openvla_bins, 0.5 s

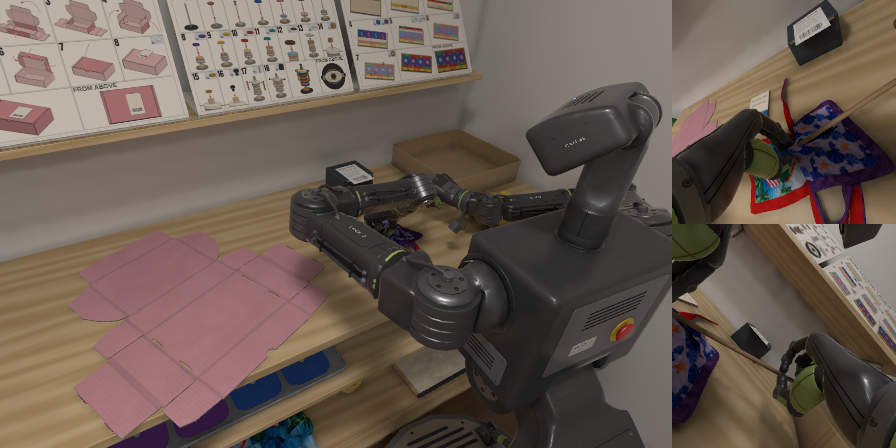R 251 -82 1253, -40 17 90, -56 -82 -10, 0, tips 20 36 107, 21 52 108, 7 45 63, -10 42 56, -22 42 51. L 124 31 1159, 1 80 61, 78 37 -50, 5, tips 15 -36 123, 23 -55 125, 6 -56 124, -9 -40 59, -21 -39 54. Base. Camera 1466, 2 -82 -57

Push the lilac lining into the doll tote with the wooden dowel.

128 128 128 128 128 128 0 128 128 128 128 128 128 128 128 128 128 128 128 128 128 128 128 128 128 128 128 128 8 127 130 129 128 128 129 129 128 129 128 128 132 127 128 130 128 128 128
